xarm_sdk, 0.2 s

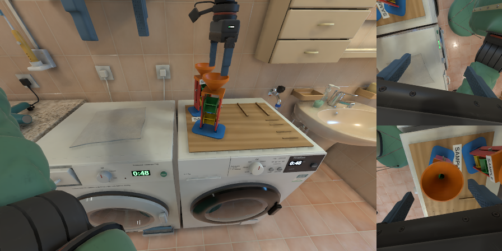R 605 105 1138, 0 0 -100, 86 50 0, 110. L 345 233 1241, 0 0 -100, -100 -1 0, 110. Head 21 37. Camera 140 35 1243, 74 28 -61, 36 -93 0
right.set_servo_cartesian([604.8, 105.2, 1138.3, 179.8, -0.1, 120.2])
right.set_gripper_position(850)
left.set_servo_cartesian([345.1, 232.9, 1240.7, -179.9, -0.1, -89.3])
left.set_gripper_position(849)
head.move(20.9, 37.4)

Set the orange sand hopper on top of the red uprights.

right.set_servo_cartesian([592.4, 99.2, 1173.0, 179.9, 0.0, 120.3])
left.set_servo_cartesian([344.9, 232.7, 1240.7, -179.9, -0.1, -89.3])
